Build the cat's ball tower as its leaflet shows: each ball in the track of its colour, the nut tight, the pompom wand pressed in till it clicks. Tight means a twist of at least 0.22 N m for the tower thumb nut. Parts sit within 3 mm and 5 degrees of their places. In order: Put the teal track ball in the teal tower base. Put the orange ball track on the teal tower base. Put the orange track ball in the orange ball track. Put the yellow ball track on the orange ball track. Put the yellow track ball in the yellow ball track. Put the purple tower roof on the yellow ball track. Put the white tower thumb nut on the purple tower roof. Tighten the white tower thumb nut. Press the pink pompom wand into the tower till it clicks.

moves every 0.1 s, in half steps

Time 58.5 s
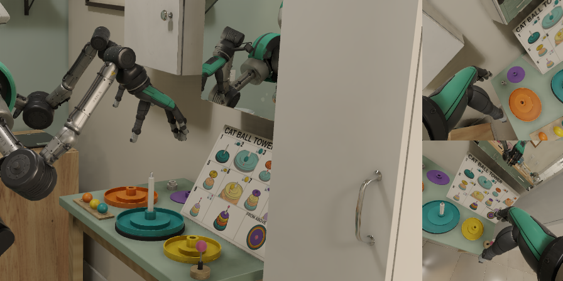C514 R472598644500600500587499549096t515488623i521606624m504606625r487607622l472604602e407613597 L444601753500600500413499451096t515512623i521394624m504394625r487393622l472396602e368612764

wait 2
Li501500500r500511501l500502501
Li502500500m501500500r500542494l502524507
Li502500500m502500500r502563467l506554496
Lr503551448l507561468
Ll505539455
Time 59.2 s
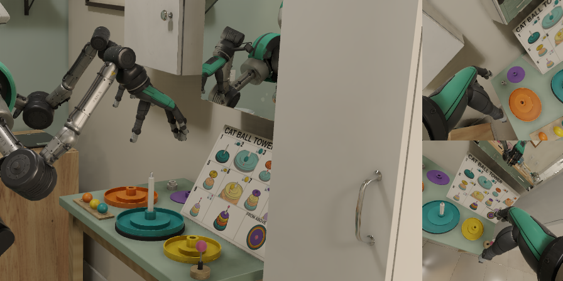C514 R472598644500600500587499549096t515488623i521606624m504606625r487607622l472604602e407613597 L444601753500600500413500451096t515512623i523394624m506394625r489457591l477450598e368612764

Ll501511465
Ll500499484
Lr500500495l500499494
Ll501500497
Ri501500500r500489501l500498501
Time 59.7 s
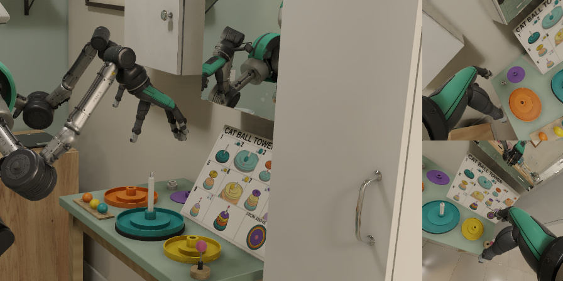C514 R472598644500600500587499549096t515488623i521606624m504606625r487607622l472604602e407613597 L444601753500600500413500451096t515512623i523394624m506394625r490460567l479461561e368612764

Ri502500500m501500500r500458494l502476507
Ri502500500m502500500r502437467l506446496
Rm502500500r503449447l507439468
Rr502476456l505461455
Rl501489465
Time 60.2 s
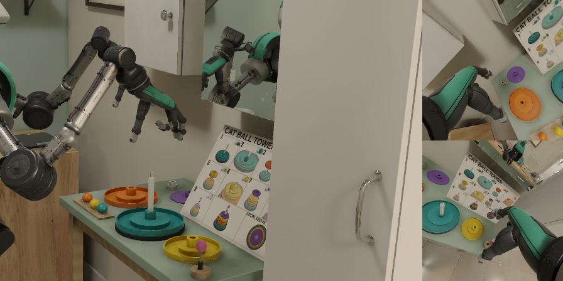C514 R472598644501600500587499549096t515488623i523606624m506606625r490540574l479538577e407613597 L444601753500600500413500451096t515512623i523394624m506394625r490460566l479461560e368612764

Rr500500496l500501484
Rr500500498l500501494
Rr500501496l501500497 B500497499
B500489496
R500500498r500500498 B499478491
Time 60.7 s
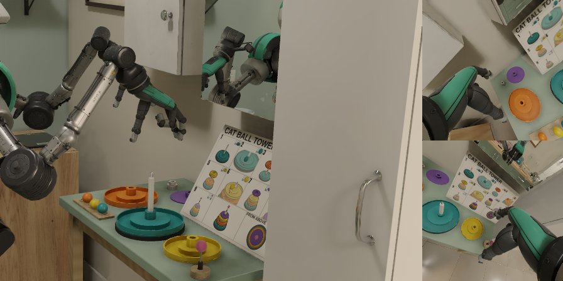C514 R472598643501600500587499549096t515488623i523606624m506606625r490540567l479539560e408613595 L445601752500600499413500451096t515512623i523394624m506394625r490460566l479461560e369612763

Rr500500499 B498467487
B498459484
B497453482
L500498498 B497450480
B497449480
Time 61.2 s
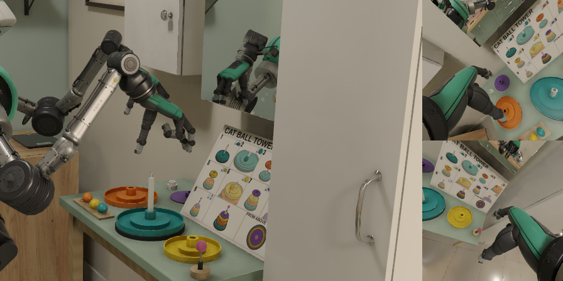C514 R479599615500600500590500544096t515488623i523606624m506606625r490540566l479539560e411613572 L458601725500600499410499456096t515512623i523394624m506394625r490460566l479461560e382612741

B498452481
B497457483
B498465486
B499475490
B500486495
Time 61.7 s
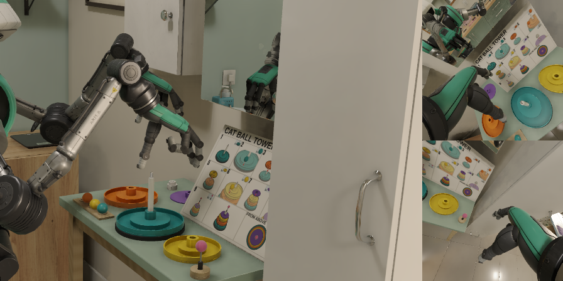C514 R484599588500600501592499539096t515488623i523606624m506606625r490540566l479539560e414613550 L469600699499600500408500461096t515512623i523394624m506394625r490460566l479461560e394612720

hold
hold
hold
hold
hold
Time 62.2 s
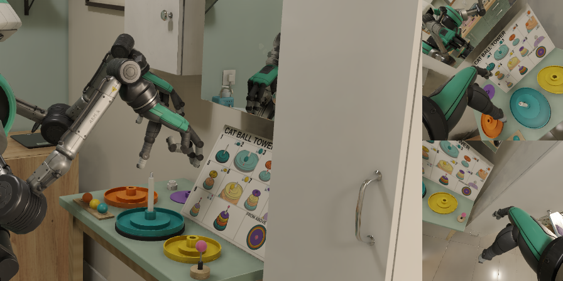C514 R484598587501600500592499539096t515488623i523606624m506606625r490540566l479539560e414613548 L469600698500600500408500461096t515512623i523394624m506394625r490460566l479461560e395612719

hold
hold
L496502502i501502501
L486518504t500494501i500509501m500506500e488514516
L474540509t500489501i500514501m500512500e473526537
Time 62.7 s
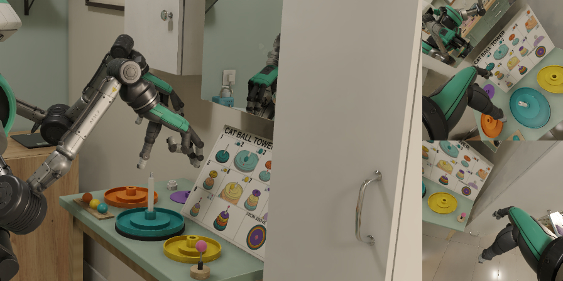C514 R484598587501600500592499539096t515488623i523606624m506606625r490540566l479539560e414613548 L468602698500600500408500461096t515511623i524398625m506395625r490460566l479461560e394613720

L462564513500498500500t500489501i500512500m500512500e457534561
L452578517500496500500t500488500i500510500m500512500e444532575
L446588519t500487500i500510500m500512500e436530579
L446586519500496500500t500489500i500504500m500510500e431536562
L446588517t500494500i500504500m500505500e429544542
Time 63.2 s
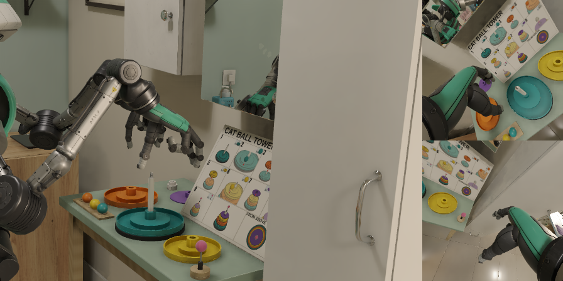C514 R484598587500600500592499539096t515488623i523606624m506606625r490540566l479539560e414613548 L456621703500600500409501459061t515491624i523416626m506415625r490460566l479461560e380622737

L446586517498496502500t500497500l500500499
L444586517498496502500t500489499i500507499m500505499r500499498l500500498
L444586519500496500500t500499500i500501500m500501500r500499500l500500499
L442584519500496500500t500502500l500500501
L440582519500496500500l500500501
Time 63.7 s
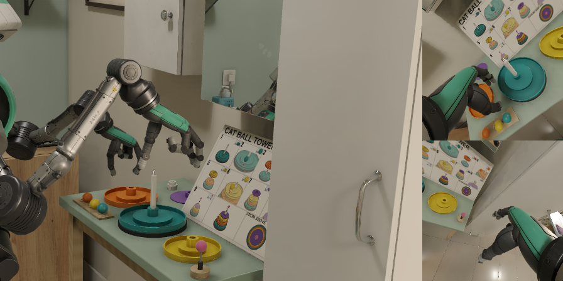C514 R484598587500600500592499539096t515488623i523606624m506606625r490540566l479539560e414613548 L442643707500600500410500456053t515486624i523419625m506418625r490460566l479461559e359632743

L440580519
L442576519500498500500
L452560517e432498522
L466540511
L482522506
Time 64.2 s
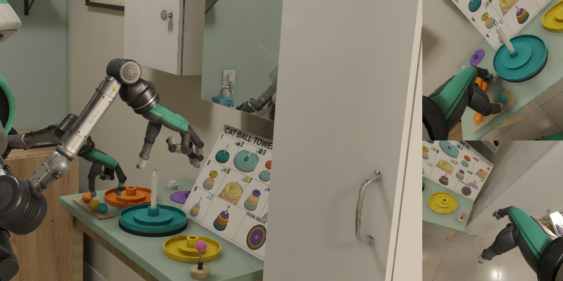C514 R484598587500600500592499539096t515488623i523606624m506606625r490540566l479539560e414613548 L429660711501600500411501454056t515489624i523418626m506418625r490459566l479461560e340634749

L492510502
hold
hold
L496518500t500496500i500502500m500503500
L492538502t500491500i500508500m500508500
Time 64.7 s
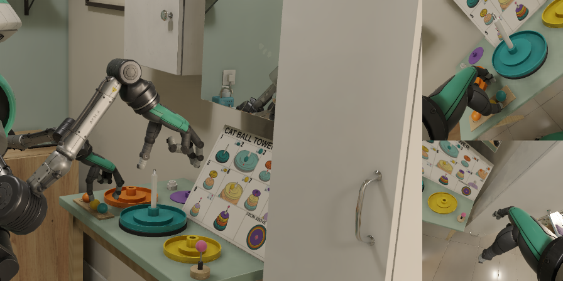C514 R484598587501600500592499539096t515488623i523606624m506606625r490540566l479539560e414613548 L428663712500600500411500454053t515487624i523419626m506419625r490459566l479461560e338634749

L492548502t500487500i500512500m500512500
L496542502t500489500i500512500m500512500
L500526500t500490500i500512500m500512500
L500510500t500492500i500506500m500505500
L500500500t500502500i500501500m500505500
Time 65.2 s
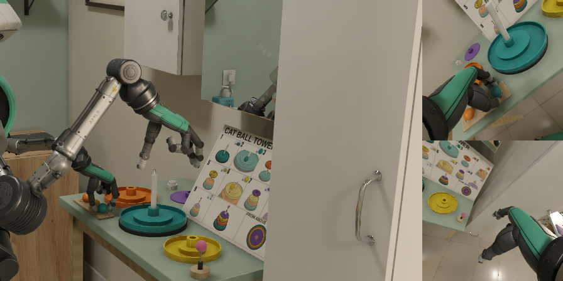C514 R484598587501600500592499539096t515488623i523606624m506606625r490540566l479539560e414613548 L427670712501600500411500454027t515475625i524433626m506434626r490459566l479461560e335635748

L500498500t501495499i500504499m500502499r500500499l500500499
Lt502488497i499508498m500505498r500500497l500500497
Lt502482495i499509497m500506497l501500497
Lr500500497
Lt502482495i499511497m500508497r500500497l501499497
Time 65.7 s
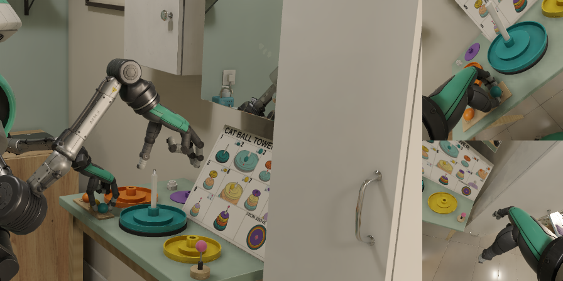C514 R484598587500600500592499539096t515488623i523606624m506606625r490540566l479539560e414613548 L427670712500600500411500454025t515474624i524433625m506435625r490460563l479461557e335635748

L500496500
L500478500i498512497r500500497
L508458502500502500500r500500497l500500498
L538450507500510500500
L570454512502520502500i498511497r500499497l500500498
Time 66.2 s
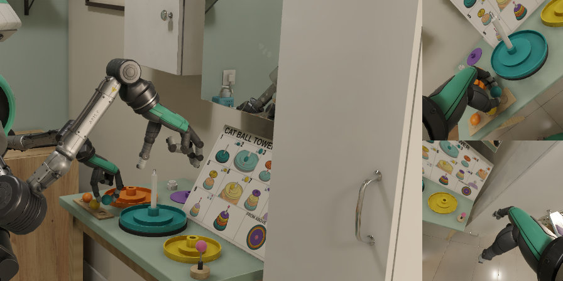C514 R484598587501600500592499539096t515488623i523606624m506606625r490540566l479539560e414613548 L432663713500600500409500458024t515474624i524434626m506436625r491460559l479460553e338634749

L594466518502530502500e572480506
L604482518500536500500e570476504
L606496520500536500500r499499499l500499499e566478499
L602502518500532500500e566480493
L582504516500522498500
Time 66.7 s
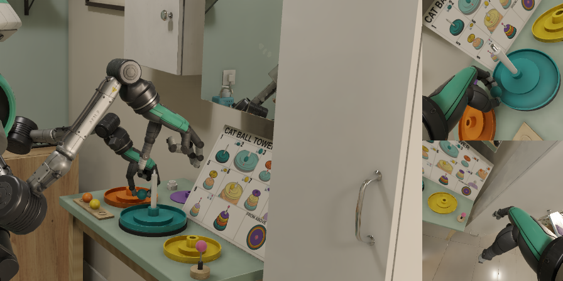C514 R484598587501600500592499539096t515488623i523606624m506606625r490540566l479539560e414613548 L458660717499600501401499486024t515474624i524434626m506436625r490458557l479459551e357629748

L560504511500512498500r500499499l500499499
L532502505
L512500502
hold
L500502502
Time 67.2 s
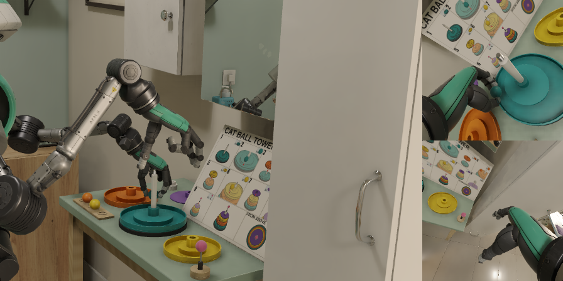C514 R484598587501600500592499539096t515488623i523606624m506606625r490540566l479539560e414613548 L464660718499600501401499489024t515474624i524434626m506436625r490457556l478458551e362628747

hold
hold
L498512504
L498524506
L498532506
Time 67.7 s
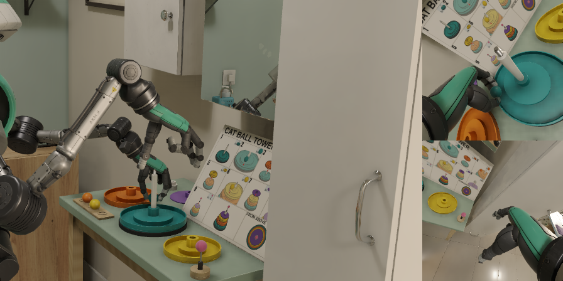C514 R484598587501600500592499539096t515488623i523606624m506606625r490540566l479539560e414613548 L464664719499600501401500489024t515474624i524434626m506436625r490457556l478458551e362628747

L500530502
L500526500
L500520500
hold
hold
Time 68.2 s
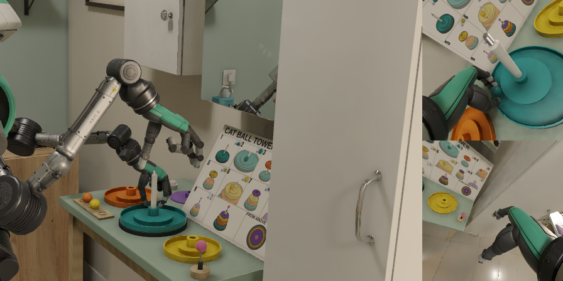C514 R484598587501600500592499539096t515488623i523606624m506606625r490540566l479539560e414613548 L464668719500600501401500489024t515474624i524434626m506436625r490457556l478458551e361630746

hold
Lt501487497i499509498m500505499
L498498500t500495499i500503499m500502499
L498496500t500501500i500499500m500499500
L500490502t500501500i500498500m500499500
L500474502t500501500i499498500m500498500
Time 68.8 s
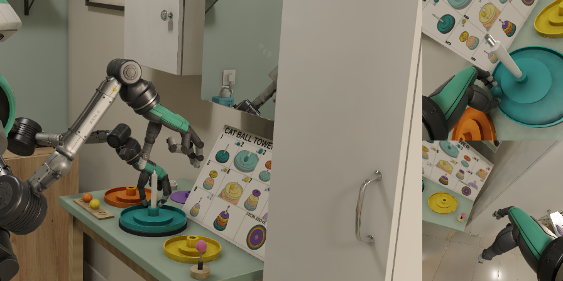C514 R484598587500600500592499539096t515488623i523606624m506606625r490540566l479539560e414613548 L464667719500600501401500489028t515476624i524432626m506434625r490457556l478458551e360629746

L496460506t500502500i500498500m500498500
L481454528498508500500t500505500i500494500m500493500r500501501l500501501
L461456559498516500500t500510500i500489500m500488500r500503503l501503503
L448470583500524500500t500514500i500486500m500484500r500502506l500501504
L440488593500528500500t500510500l500501503
